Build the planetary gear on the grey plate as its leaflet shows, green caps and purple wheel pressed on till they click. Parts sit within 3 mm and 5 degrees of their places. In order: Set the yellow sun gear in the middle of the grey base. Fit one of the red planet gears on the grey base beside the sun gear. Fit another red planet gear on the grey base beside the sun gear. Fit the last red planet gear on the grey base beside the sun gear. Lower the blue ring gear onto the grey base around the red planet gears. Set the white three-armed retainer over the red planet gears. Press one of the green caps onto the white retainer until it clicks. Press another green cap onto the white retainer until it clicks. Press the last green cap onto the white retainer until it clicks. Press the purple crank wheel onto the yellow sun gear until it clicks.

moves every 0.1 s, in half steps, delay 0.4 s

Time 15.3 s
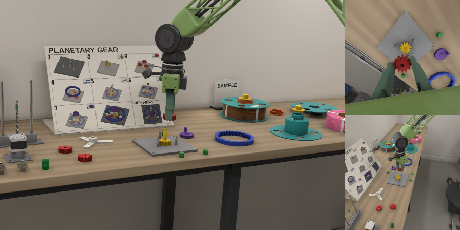C515 R502608646499600499507501600039e580474598

R499514499
hold
hold
hold
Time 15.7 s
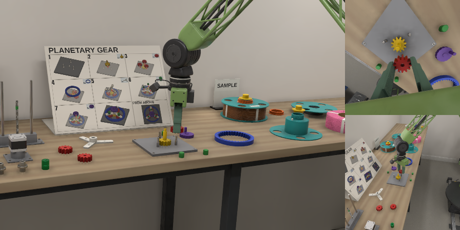C515 R507619648500600500505500600039e579477603

hold
R500502500
R500506500500504500500
R500512500
R500514500
R500518500
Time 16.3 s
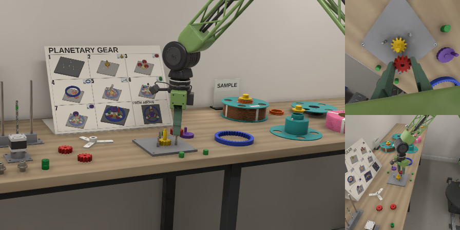C515 R507620648500600500505500600039e579478603

R500522500
R500524500
R501520499
R500518500
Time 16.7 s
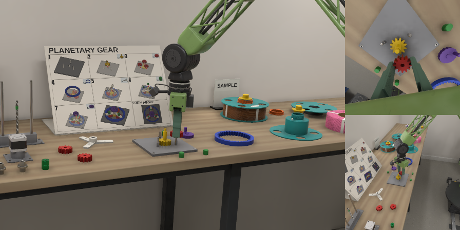C515 R507622648500600500507500600039e578479604

R500518500
R500512500
hold
hold
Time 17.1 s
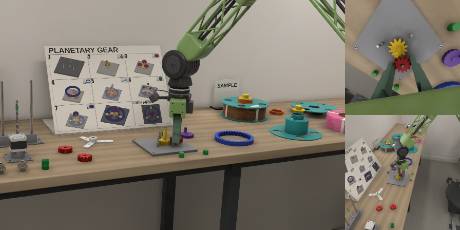C515 R507627648500600500506500600039e576481605

R500502500500500500510
hold
hold
hold
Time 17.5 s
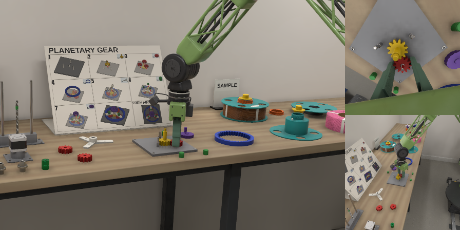C515 R507629648500600500506500600039e575482605

R500486500
R500462500
R493436496500502500505
R479420487500506500500
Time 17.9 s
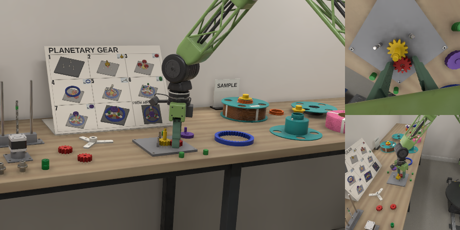C515 R507629648500600500506500600049e575483605

R457434473500514500500
R434466457500522500500
R418500448499526499500
R412512446500528500500
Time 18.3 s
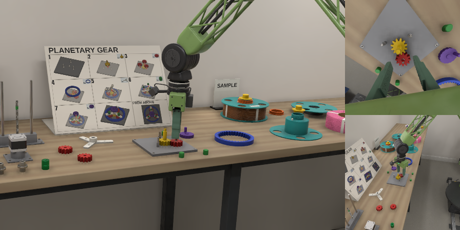C515 R506619648500600500508500600054e578479603

R412514446500528500500
R413516444499528501500
R415518446499528501500
R415516446501528501500
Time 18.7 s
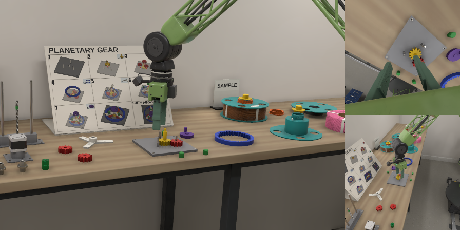C515 R491613638500600500524500597054e574479596

R412518446500528500500
R412516446500528500500
R413516447500528500500
R415516446500528503500
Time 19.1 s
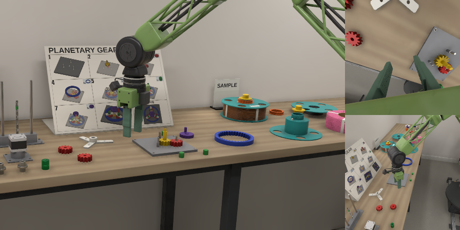C515 R472617626500600500544500590054e562487590

R426520453500524503500
R448526468500516500500
R469522483500508500500
R487514494499504501500
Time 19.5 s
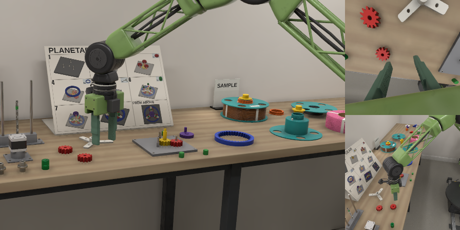C515 R453620614501600500563500578054e549498584

hold
hold
hold
hold
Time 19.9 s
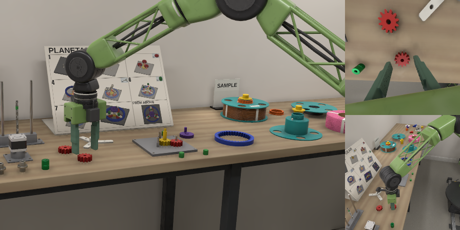C515 R442625608501600500571500571054e541508580

R501512501
R503524500
R500528500
R500522500
R500514500
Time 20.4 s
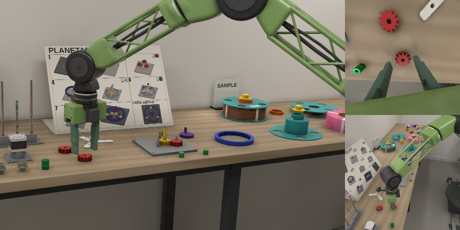C515 R443625608500600500571500570054e541508580

R500506500
hold
R500500500500500500460
R500500500500500500460
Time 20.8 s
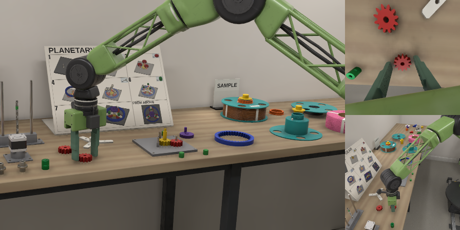C515 R443630608500600499571500570054e540510580

R500500500500500500460
R500500500500500500460
hold
hold
